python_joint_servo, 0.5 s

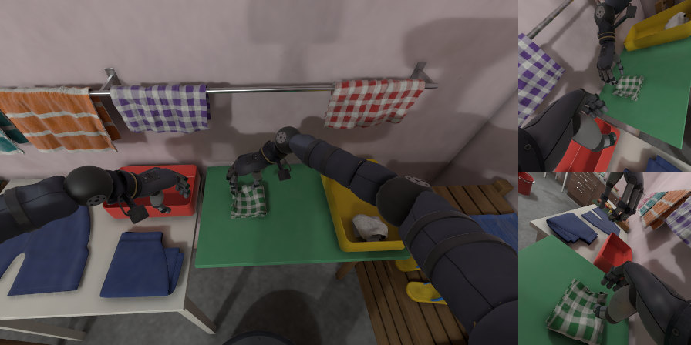R joints 61 10 -76 52 103 -56 -68, 580 47 918, 0 12 -99, -5 99 12, 41, tips 15 19 124, 21 75 125, 4 76 125, -13 76 121, -28 78 109. L joints 49 70 -70 121 55 -41 20, 469 220 1003, 7 -5 -100, -79 60 -9, 43, tips 15 -18 124, 21 -76 125, 3 -76 126, -12 -77 121, -27 -78 110. Torso joints 822. Base. Head 0 50. Camera 127 0 1529, 64 0 -77, 0 -100 0
right.servo_j([1.065, 0.177, -1.323, 0.908, 1.798, -0.977, -1.194])
right.gripper.move(0.041)
right.move_thumb(0.015, 0.019, 0.124)
right.move_index(0.021, 0.075, 0.125)
right.move_middle(0.004, 0.076, 0.125)
right.move_ring(-0.013, 0.076, 0.121)
right.move_little(-0.028, 0.078, 0.109)
left.servo_j([0.857, 1.223, -1.218, 2.120, 0.963, -0.710, 0.357])
left.gripper.move(0.043)
left.move_thumb(0.015, -0.018, 0.124)
left.move_index(0.021, -0.076, 0.125)
left.move_middle(0.003, -0.076, 0.126)
left.move_ring(-0.012, -0.077, 0.121)
left.move_little(-0.027, -0.078, 0.110)
torso.move(0.822)
base.move(0.000, 0.000, 0.000)
head.move(0.000, 0.874)

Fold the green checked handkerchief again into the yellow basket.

right.servo_j([1.014, 0.241, -1.301, 0.856, 1.875, -0.991, -1.358])
right.gripper.move(0.027)
right.move_thumb(0.016, 0.027, 0.123)
right.move_index(0.021, 0.070, 0.125)
right.move_middle(0.004, 0.071, 0.125)
right.move_ring(-0.013, 0.072, 0.121)
right.move_little(-0.028, 0.074, 0.109)
left.gripper.move(0.044)
left.move_middle(0.004, -0.076, 0.125)
left.move_ring(-0.012, -0.076, 0.121)
head.move(0.002, 0.874)
